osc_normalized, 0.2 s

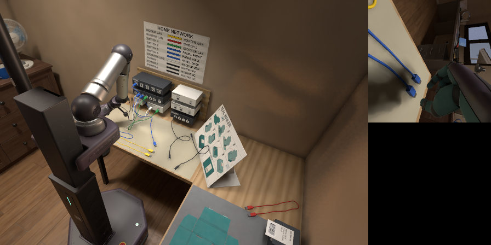R 354 290 55, 10 64 -76, -99 16 0, 13, tips 15 27 124, 15 67 125, 7 43 74, -10 41 66, -22 39 59. Base. Camera -411 -650 997, 71 29 -64, 45 -89 9

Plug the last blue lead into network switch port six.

[0.011, 0.002, -0.115, 0.054, -0.006, 0.035, 0.74, 0.000, 0.000, 0.000, 0.000, 0.000, 0.000, 0.000, 0.000, 0.000, 0.000, 0.000, 0.000, 0.000, 0.000, 0.000, 0.000, 0.000, 0.000]
